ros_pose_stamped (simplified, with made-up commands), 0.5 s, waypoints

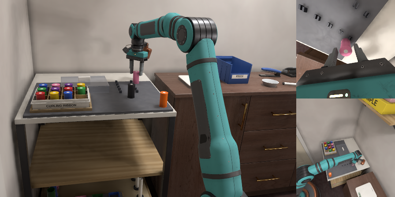R 895 -78 72, 0 0 -100, 86 51 1, 50. Camera -419 592 481, 81 -47 -35, -48 -88 6
pose: {position: {x: 0.8955, y: -0.0781, z: 0.0722}, orientation: {x: 0.497, y: 0.868, z: 0.002, w: 0.002}}
gripper: {position: 0.0502}

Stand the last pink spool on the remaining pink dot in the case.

pose: {position: {x: 0.8944, y: -0.0770, z: 0.0866}, orientation: {x: 0.497, y: 0.868, z: 0.002, w: 0.002}}
gripper: {position: 0.0282}
